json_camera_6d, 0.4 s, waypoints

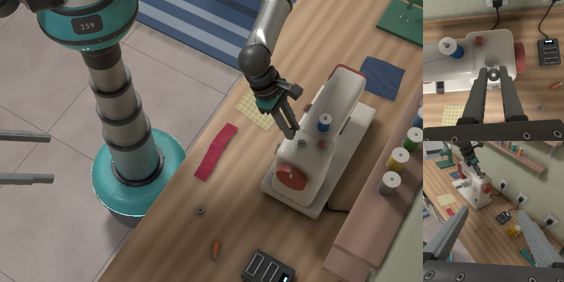R -309 31 1062, 90 5 44, 22 81 -54, 80. L 191 -25 1362, 44 64 63, -53 75 -39, 19. Camera 1514, -3 -47 -88
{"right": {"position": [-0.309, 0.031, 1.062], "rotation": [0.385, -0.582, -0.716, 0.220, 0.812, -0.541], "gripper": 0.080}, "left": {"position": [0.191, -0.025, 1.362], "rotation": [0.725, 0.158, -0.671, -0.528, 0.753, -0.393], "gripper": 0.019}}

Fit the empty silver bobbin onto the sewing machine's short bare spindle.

{"right": {"position": [-0.309, 0.031, 1.062], "rotation": [0.385, -0.582, -0.716, 0.220, 0.812, -0.541], "gripper": 0.080}, "left": {"position": [0.201, -0.022, 1.361], "rotation": [0.724, 0.158, -0.672, -0.528, 0.753, -0.392], "gripper": 0.000}}
